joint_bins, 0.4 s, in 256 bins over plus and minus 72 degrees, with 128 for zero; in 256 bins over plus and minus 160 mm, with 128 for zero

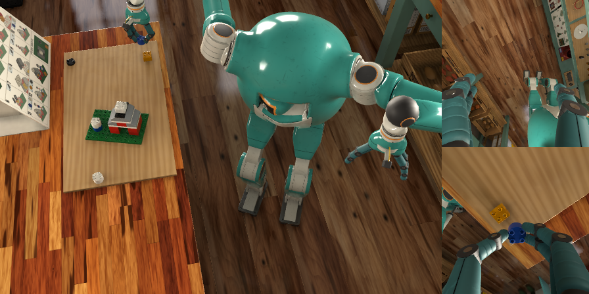R joints -53 23 91 122 92 -105 55, -56 -580 880, -1 -4 -100, -14 -99 4, 22, tips 0 -19 145, 12 19 146, -12 21 146. L joints 105 95 -33 121 -58 115 -27, 370 296 1033, 1 0 -100, 0 -100 0, 126, tips 0 75 145, 12 -74 147, -12 -74 147. Torso joints 348. Base. Camera 1152 112 2158, -53 -17 -83, -29 96 -1

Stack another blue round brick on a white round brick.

130 155 128 131 135 129 152 15 128 128 128 128 128 128 128 128 128 128 128 128 128 128 128 128 255 128 128 128 128 128 128 128 128 128 128 128 128 128
